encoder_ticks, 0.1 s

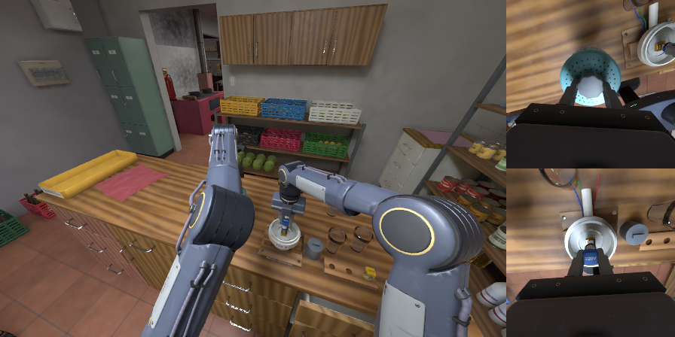R joints -26 38 -2 78 -18 73 41, 505 -53 148, 0 0 -100, -18 -98 1, 25. L joints -45 53 -77 58 33 95 133, 554 167 240, 0 -1 -100, -54 -84 1, 46. Torso joints 510. Base. Camera 62 12 665, 83 11 -54, 13 -99 0
1747,2481,2021,2937,1847,2883,2518,25,1533,2651,1171,2711,2421,3130,3558,46,510,0,0,2048

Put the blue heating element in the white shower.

1748,2483,2020,2942,1847,2875,2518,0,1534,2651,1171,2710,2421,3130,3558,36,510,0,0,2048
